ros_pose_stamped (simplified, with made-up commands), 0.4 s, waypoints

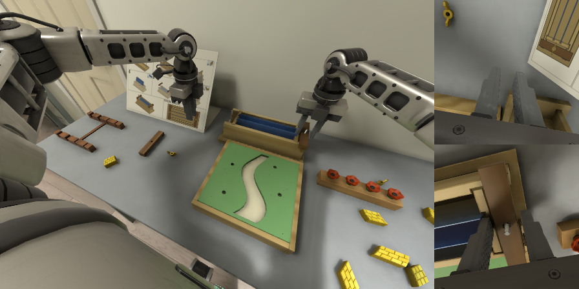R 578 -60 952, 0 1 -100, 3 -100 -1, 33. L 472 308 973, 0 0 -100, 100 3 0, 16. Base. Head 26 47. Camera 112 35 1298, 61 30 -73, 44 -90 0
right_pose: {position: {x: 0.5783, y: -0.0598, z: 0.9519}, orientation: {x: -1.000, y: -0.015, z: 0.001, w: 0.003}}
right_gripper: {position: 0.0326}
left_pose: {position: {x: 0.4722, y: 0.3076, z: 0.9726}, orientation: {x: -0.697, y: -0.717, z: -0.001, w: 0.003}}
left_gripper: {position: 0.0157}
base: {forward: 0.0000, left: 0.0000, turn_left: 0.000}
head: {pan: 0.451, tilt: 0.822}

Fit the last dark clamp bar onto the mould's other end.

right_pose: {position: {x: 0.5783, y: -0.0600, z: 0.9628}, orientation: {x: -1.000, y: -0.015, z: 0.002, w: 0.004}}
left_pose: {position: {x: 0.4685, y: 0.3119, z: 0.9709}, orientation: {x: -0.675, y: -0.738, z: -0.001, w: 0.003}}
